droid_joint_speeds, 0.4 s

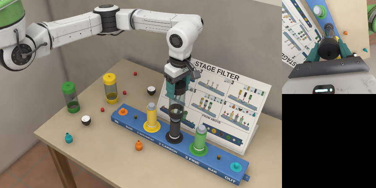R joints 12 80 80 89 -80 -100 -164, 607 -427 293, 0 0 -100, -91 42 0, 58. Torso joints 503. Base. Camera -144 -689 1002, 65 35 -68, 45 -89 -3

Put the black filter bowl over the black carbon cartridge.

[-0.02, -0.15, 0.17, -0.02, 0.14, 0.18, 0.03, 0.42, -0.002, 0.000, 0.000, 0.000]
